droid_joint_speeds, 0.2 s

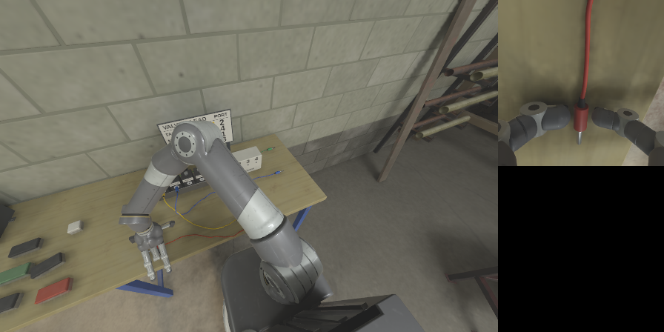R joints -20 54 40 105 -53 41 -115, 367 448 4, -9 11 -99, -99 -13 7, 22, tips 0 -24 157, 30 125 157, 0 22 160, -30 125 157. Torso joints 827. Base. Camera 14 130 833, 62 -23 -75, -34 -94 0

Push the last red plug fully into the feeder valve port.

[-0.03, 0.06, -0.04, -0.03, -0.02, -0.03, 0.02, 0.89, 0.000, 0.005, 0.000, 0.000, 0.000, 0.000, 0.000, -0.013, 0.000, 0.000, 0.000, 0.000, -0.001, 0.000, 0.000, 0.00]
